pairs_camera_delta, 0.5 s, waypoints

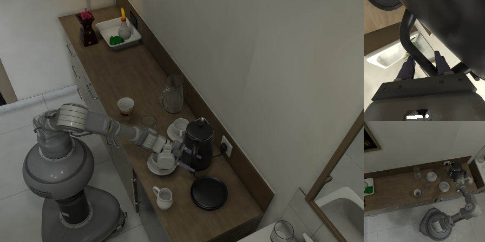R 55 179 1505, 87 48 15, 45 -88 17, 51. Camera 1530, 6 -65 -76

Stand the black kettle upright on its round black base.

position x=+27 y=+125 z=+7 rotation rx=+0.3 ry=+13.2 rz=+13.1 grip=-6
